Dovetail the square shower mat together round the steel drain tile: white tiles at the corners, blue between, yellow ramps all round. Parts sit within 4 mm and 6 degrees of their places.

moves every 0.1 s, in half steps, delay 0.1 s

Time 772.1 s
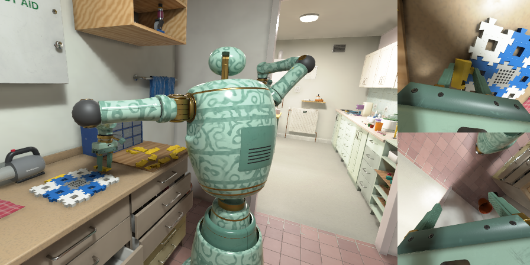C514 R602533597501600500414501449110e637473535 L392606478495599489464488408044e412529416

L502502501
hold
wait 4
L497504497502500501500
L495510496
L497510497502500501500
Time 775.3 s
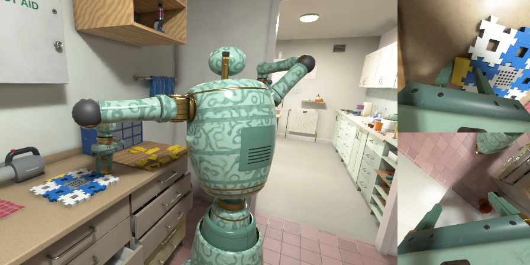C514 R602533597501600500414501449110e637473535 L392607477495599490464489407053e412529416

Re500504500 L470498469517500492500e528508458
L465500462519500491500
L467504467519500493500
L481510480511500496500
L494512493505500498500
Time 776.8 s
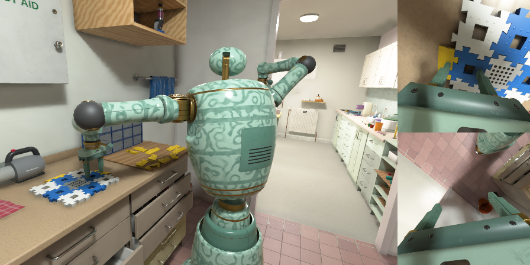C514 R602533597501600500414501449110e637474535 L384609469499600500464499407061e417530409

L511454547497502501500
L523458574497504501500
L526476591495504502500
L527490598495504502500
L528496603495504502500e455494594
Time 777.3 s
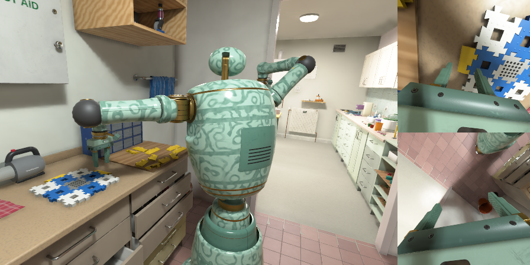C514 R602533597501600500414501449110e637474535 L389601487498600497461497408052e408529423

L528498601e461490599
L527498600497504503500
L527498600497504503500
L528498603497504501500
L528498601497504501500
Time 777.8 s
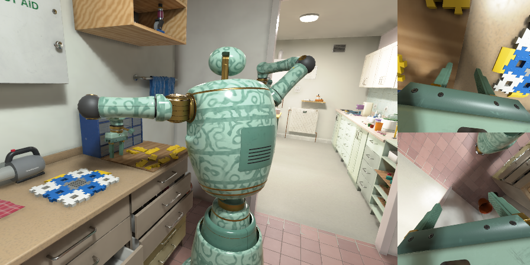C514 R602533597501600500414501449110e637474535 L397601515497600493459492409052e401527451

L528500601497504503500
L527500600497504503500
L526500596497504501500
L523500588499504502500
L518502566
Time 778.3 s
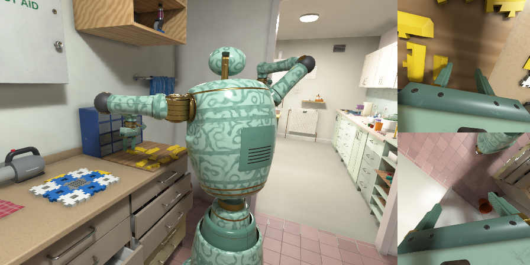C514 R602533597501600500414501449110e637474535 L404601542495599489455488411052e404527479

L511506543
L504508520500500500500
L500506504
L499504497
L499502497
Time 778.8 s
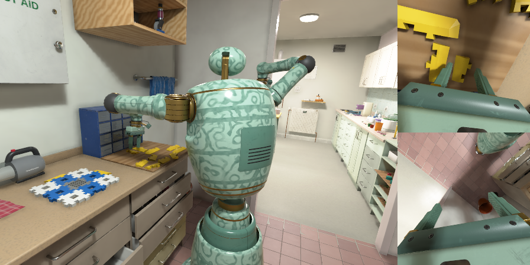C514 R602533597501600500414501449110e637474535 L406603550495599489455487412052e406529485

hold
hold
hold
L498510499
L496520498502498501500
L498524499
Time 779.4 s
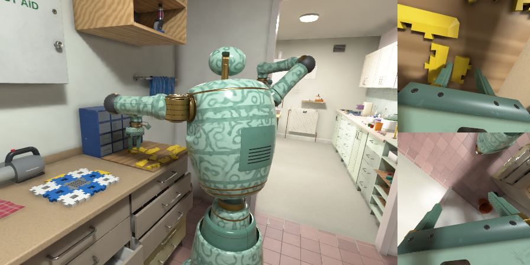C514 R602533597501600500414501449110e637474535 L406605550495599489455488411052e406530485

L498522499
L500520500
L500516500
L500508500
hold
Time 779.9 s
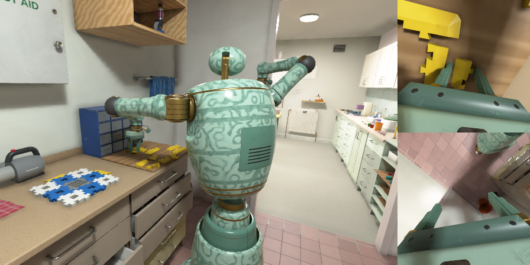C514 R602533597501600500414501449110e637474535 L406609550495599490456488411052e406532486

L499506497500500500485
hold
hold
L499504497497500501500
hold
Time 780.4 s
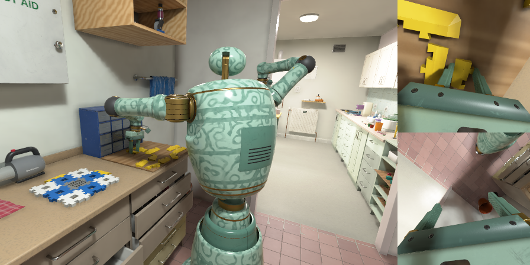C514 R602533597501600500414501449110e637474535 L406609550495599490456489411044e406532486

L501504498499500502493
L499504497499500502504
hold
hold
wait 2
L499482497
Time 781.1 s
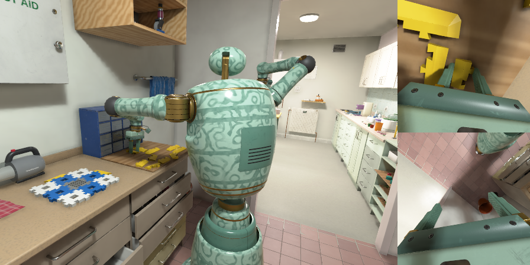C514 R602533597501600500414501449110e637474535 L406609550494599490456489411044e406532486

L496460489500500500500
L483452461
L469460429500498500500
L457476407500496500500
L451488400498494499500
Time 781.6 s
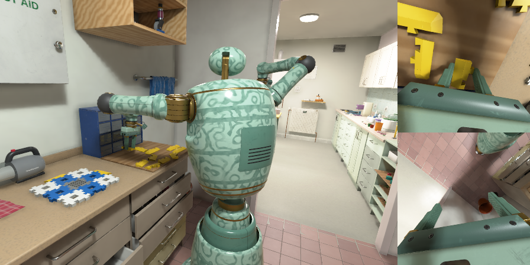C514 R602533597501600500414501449110e637474535 L399600537494599491457489410044e402527471

L452496399498494499500
L452500399498494499500
L452500399
L453500397498496499500
L452500399500494500500
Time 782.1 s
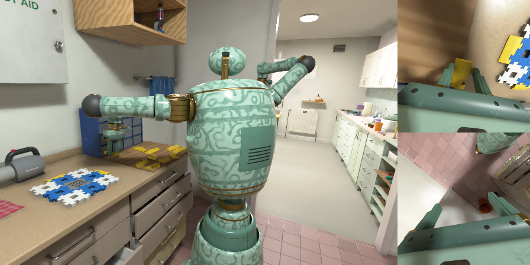C514 R602533597501600500414501449110e637474535 L386600509495599490461488409044e401528445

L454502400500494500500
L454508404498496499500
L459514413498496499500
L469520437
L482524463
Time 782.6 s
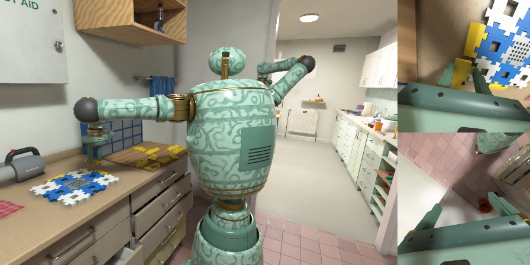C514 R602533597501600500414501449110e637474535 L375603486496599489465489407044e406529428

L493520486
L499512497
L500504500
L500502500
hold
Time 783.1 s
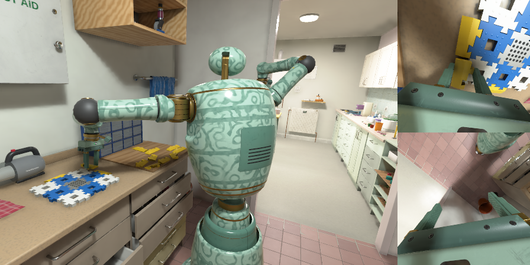C514 R602533597501600500414501449110e637474535 L374606484496599489465488407044e406530427

hold
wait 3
L504502502497498501500
L505506503
L504506502497500501500
L500504500
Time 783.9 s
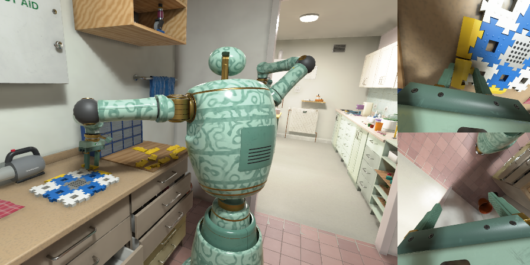C514 R602533597501600500414501449110e637474535 L374607484496599487466487407044e406530428

L500504500
hold
L501504498
L501506498
hold
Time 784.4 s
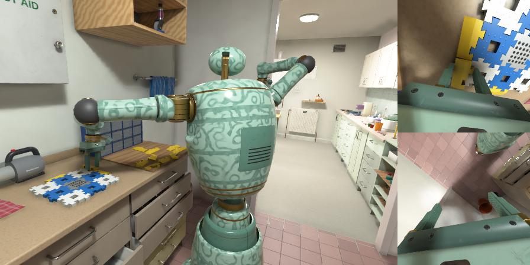C514 R602533597501600500414501449110e637474535 L374608484495599487465486407044e406530429

L500502500
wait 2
L498502499
L498500499
L499500497502500501500
L501500498
L502498501
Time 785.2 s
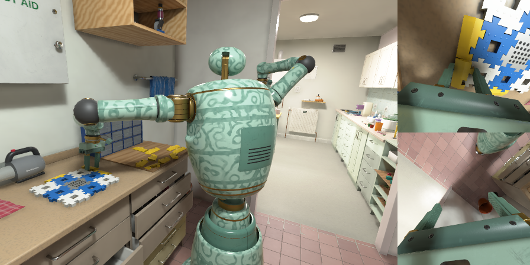C514 R602533597501600500414501449110e637474535 L374609484495599488465487407044e406530428

hold
L499500502
hold
hold
L501502498
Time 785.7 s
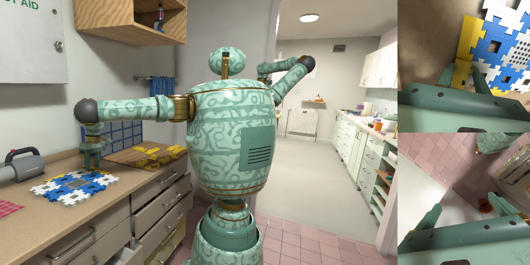C514 R602533597501600500414501449110e637474535 L374609484495599488465487407044e406530429

hold
hold
hold
L500502500
L500504500500498500510
L500502500500500500509
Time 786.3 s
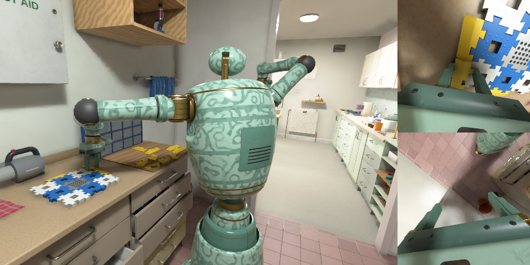C514 R602533597501600500414501449110e637474535 L374610484495599488465487407044e406530429

hold
hold
L501498498
L501492498
L500486500
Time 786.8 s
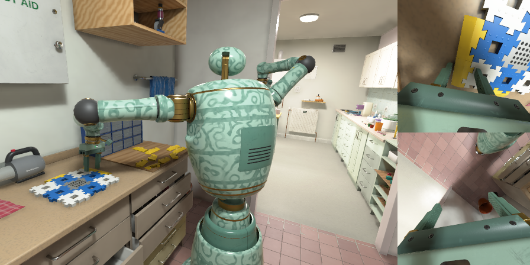C514 R602533597501600500414501449110e637474535 L374609484495599488465487407053e406530429

L500486500
L502490501
hold
hold
hold
L506484507
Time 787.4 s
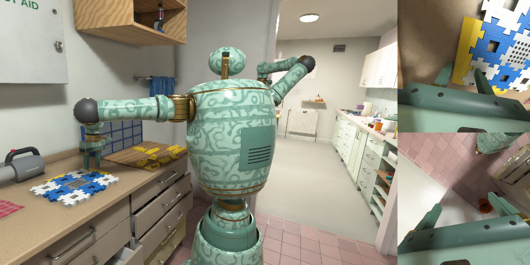C514 R602533597501600500414501449110e637474535 L374607485495599488465487407053e406530428

L512472521502500501500
L525470547504504500500
L538474570505506498500e487490534
L547484585508508497500e484488550
L549492589509508495500
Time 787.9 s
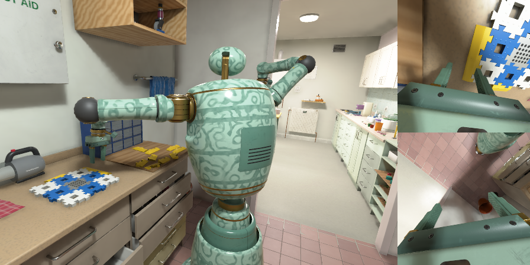C514 R602533597501600500414501449110e637473535 L381601496495600491462490408053e404528435

L551498590509508495500
L550498591511508496500
L550498591511508496500
L552498592509508495500
L550500591510508493500
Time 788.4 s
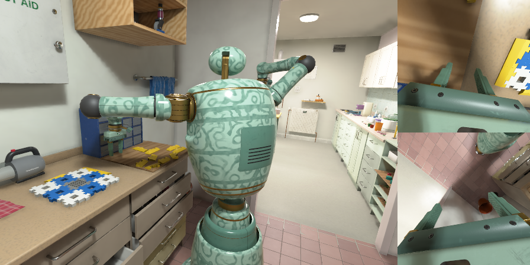C514 R602533597501600500414501449110e637473535 L394601521499600500455499410053e400528453

L548498592511508494500
L548498592511508496500e503498574
L548498592509508495500
L547498594509508495500
L543498594508506497500
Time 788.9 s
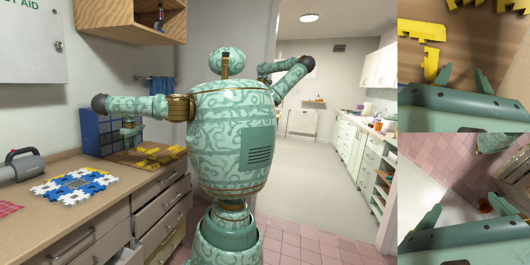C514 R602533597501600500414501449110e637474535 L408601546505600507449509414053e402529473

L528498588505504498500
L511500578
L492504551
L480508524
L481508507
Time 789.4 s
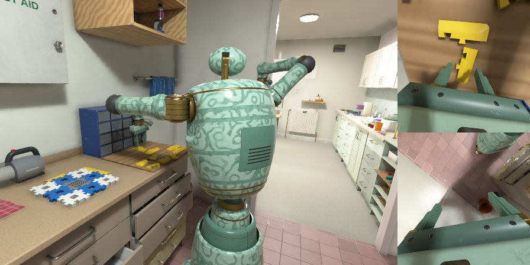C514 R602533597501600500414501449110e637474535 L412601566506599510447512416053e407531489

L493506501
hold
L501502498
hold
hold
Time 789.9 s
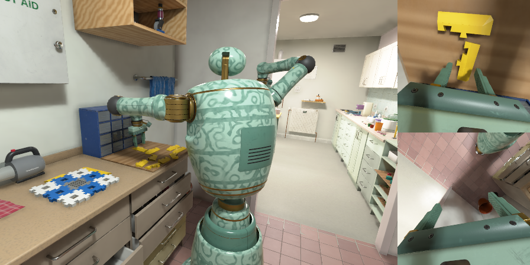C514 R602533597501600500414501449110e637474535 L410603566506599510447512416053e407532489

hold
L500510500
L501520498
L501524498
L499522497
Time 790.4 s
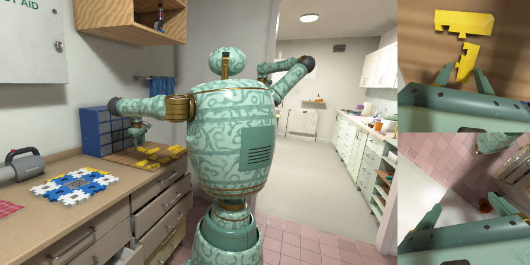C514 R602533597501600500414501449110e637474535 L410606566506599510447512416053e408534490

L500520500
L500516500
L500508500
L499506497
L501506498500500500485
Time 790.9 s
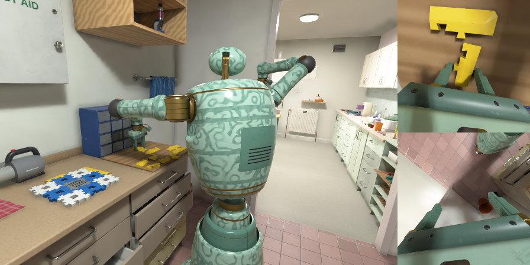C514 R602533597501600500414501449110e637474535 L410609566506599510447512416052e408535490

hold
L500504500
hold
hold
L500504500501500498493
L500504500501500498504
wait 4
L501482498
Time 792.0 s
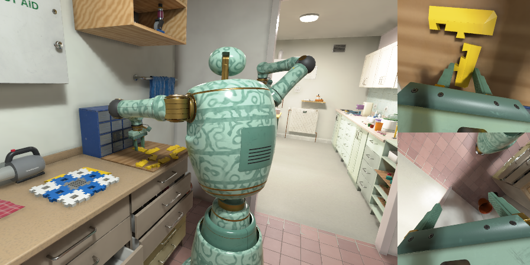C514 R602533597501600500414501449110e637474535 L410609566506599510447512416044e408535490

L504458495500500500500
L515448476
L526456453500502500500
L508476429500512500500e476478436
L485492418498526499500
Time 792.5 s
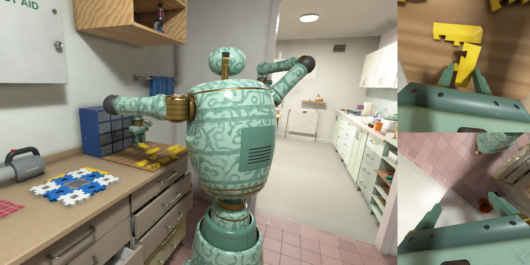C514 R602533597501600500414501449110e637474535 L413600557506599510444512418044e404529480

L473498419499534497500
L472500426499536497500
L472500432500538500500
L469500433500538500500
L469500433498538499500
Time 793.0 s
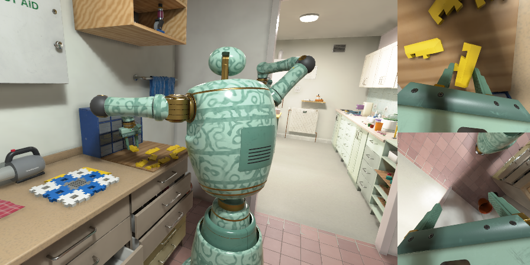C514 R602533597501600500414501449110e637474535 L405599538509599508420512441044e400530462

L470500431498538499500
L471498434500538500500
L468500435500538500500
L468500435500538500500
L468500435500538500500
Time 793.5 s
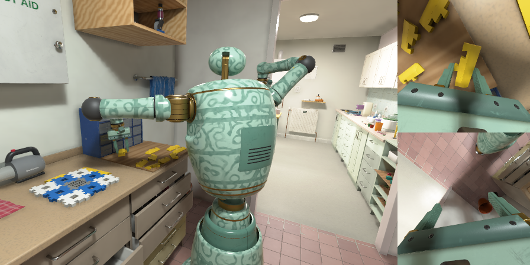C514 R602533597501600500414501449110e637474535 L396600520512599504404512473044e401531447

L468498435500538500500
L466498434497538501500
L466500436499536502500
L463500437500538500500
L463500437500538500500
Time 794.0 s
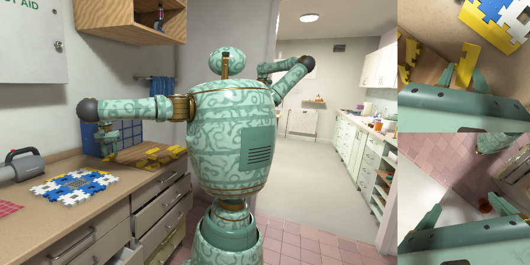C514 R602533597501600500414501449110e637474535 L387600502512599500401512508044e404530435

L462500434500536500500
L455498431500534500500
L446498427500530500500
L434500428499518502500
L422500435
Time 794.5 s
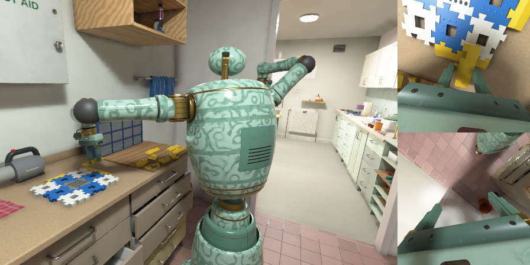C514 R602533597501600500414501449110e637474535 L373600483512599496407512535044e407529426

L411504473
L412510510
L437520522e479508565
L468528516
L488520508
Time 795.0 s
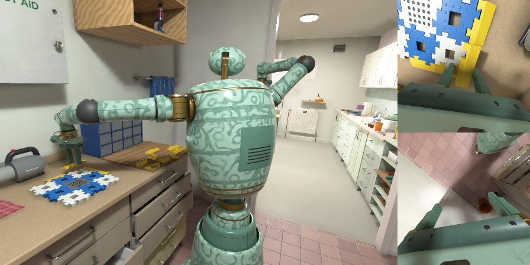C514 R602533597501600500414501449110e637474535 L355604482512599496407512535044e403531438

L497512503
hold
L502502501
hold
hold
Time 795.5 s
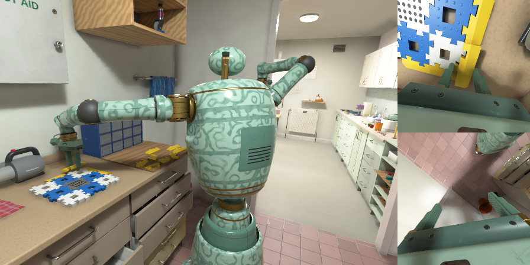C514 R602533597501600500414501449110e637474535 L355606482511599496407512535044e403532439

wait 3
L501506503
L503512503501500503500
L502510501
L501504498
L501502498
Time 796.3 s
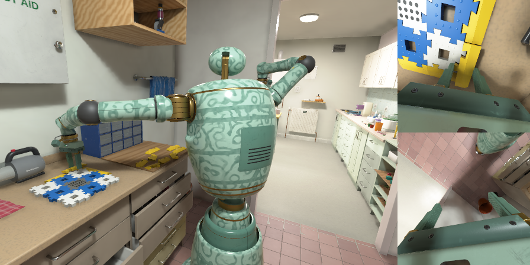C514 R602533597501600500414501449110e637474535 L355608483510599496407510535044e403533439

L500504500
L500504500
L500506500
hold
hold
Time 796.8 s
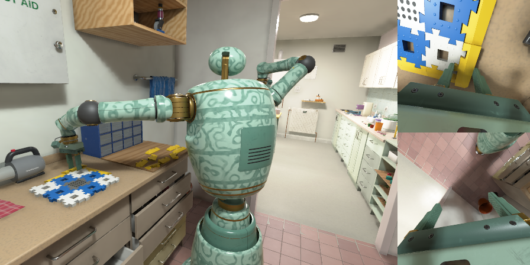C514 R602533597501600500414501449110e637474535 L355609483510599496407511535044e403533439

hold
L500500500
L500504500499500502510
L502502501499500502509
L503500499500500500500
hold
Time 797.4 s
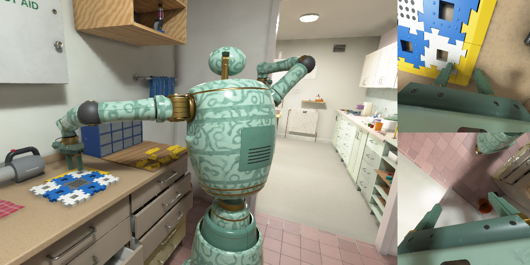C514 R602533597501600500414501449110e637474535 L355610483509599496407510535053e403533439

L499498497
L500492500
L500486500
L500488500
L500492500
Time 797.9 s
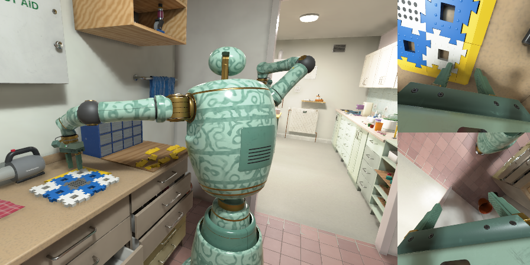C514 R602533597501600500414501449110e637474535 L355608483509599496407510535053e403533439

hold
hold
hold
L500486500
L500474500
L500470500
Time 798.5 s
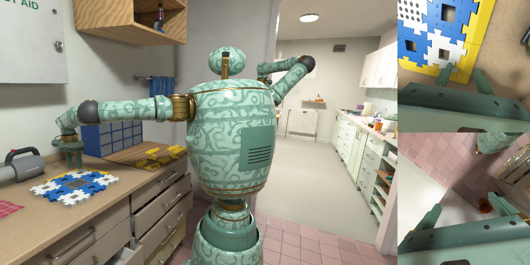C514 R602533597501600500414501449110e637474535 L355606483509599496407510535053e403532438

L500476500
L500486500
hold
hold
hold
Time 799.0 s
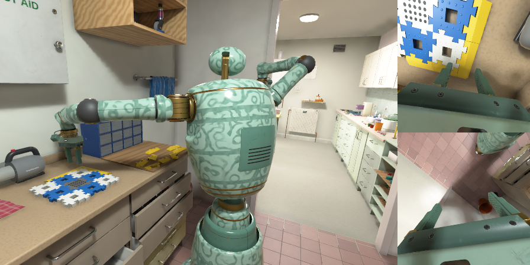C514 R602533597501600500414501449110e637474535 L355602483509599496407510535053e403531437

B496498500
B485494500
B471488500
B461484500
B459483500
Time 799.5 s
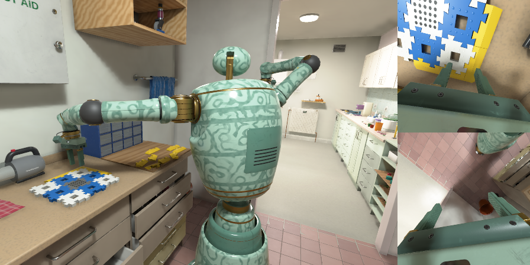C514 R611533590501600500414501449110e646474528 L364602476510599496407510535053e412531431

B465486500
B478491500
hold
hold
hold
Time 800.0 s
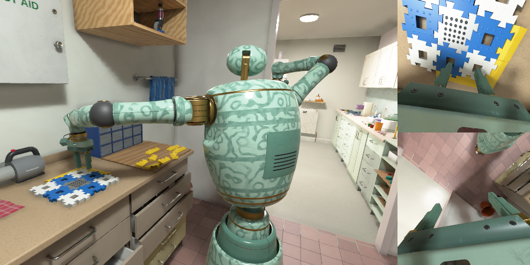C514 R620533584501600500414501449110e655474521 L373602470509599496407510535053e421531424

hold
L503496497
hold
hold
hold
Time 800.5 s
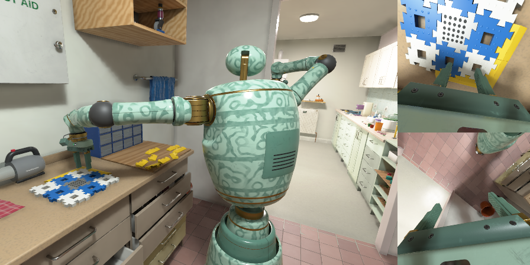C514 R620533584501600500414501449110e655474521 L373602470509599496407510535053e421531424

hold
L515496511
L532494526500498500500
L552494544501494503500
L566496557502488505500
